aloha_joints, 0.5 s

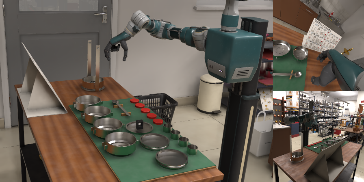R joints 64 81 -46 127 62 -92 64, 459 -329 257, 1 -1 -100, 91 -41 1, 60, tips 15 9 124, 24 84 125, 6 85 125, -10 40 66, -22 39 60. Torso joints 655. Base. Camera 1129 1318 737, -41 -85 -34, -91 41 5
[1.115, 1.415, -0.807, 2.222, 1.087, -1.602, 1.120, 0.63, 0.015, 0.009, 0.124, 0.024, 0.084, 0.125, 0.006, 0.085, 0.125, -0.010, 0.040, 0.066, -0.022, 0.039, 0.060, 0.655, 0.000, 0.000, 0.000]

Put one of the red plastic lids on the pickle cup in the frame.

[1.133, 1.057, -0.983, 2.379, 0.876, -1.935, 1.567, 0.63, 0.015, 0.009, 0.124, 0.024, 0.084, 0.125, 0.006, 0.084, 0.125, -0.010, 0.040, 0.065, -0.021, 0.039, 0.060, 0.652, 0.000, 0.000, 0.000]
